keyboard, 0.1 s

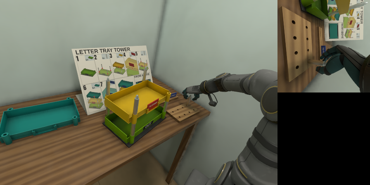R 327 382 640, 25 85 47, -88 0 47, 25, tips 13 20 104, 20 58 105, 5 58 105. Camera 450, 6 51 86, 99 -12 0

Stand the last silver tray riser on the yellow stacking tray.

-
